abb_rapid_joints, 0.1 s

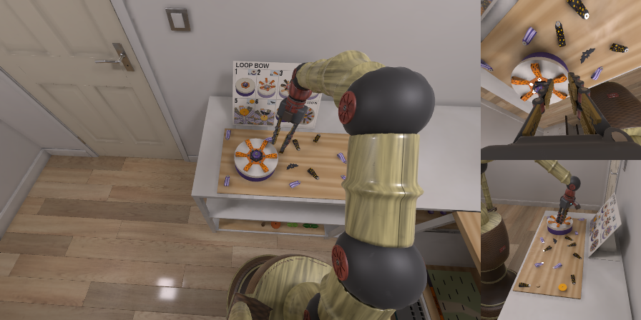R joints -19 27 19 82 10 67 -152, 564 234 142, -29 7 -95, -24 -97 0, 32. Torso joints 174. Base. Camera 42 217 849, 47 17 -86, 34 -94 0
MoveAbsJ [-19.0,27.2,18.8,81.6,10.4,67.4,-152.2], vmax, fine, tool0;
g_MoveTo 32.0;
Set_torso [174.3];
Set_base [0.0,0.0,0.0];

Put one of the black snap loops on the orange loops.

MoveAbsJ [-16.1,29.0,19.0,79.6,7.3,64.0,-153.8], vmax, fine, tool0;
Set_base [-0.1,0.0,0.0];
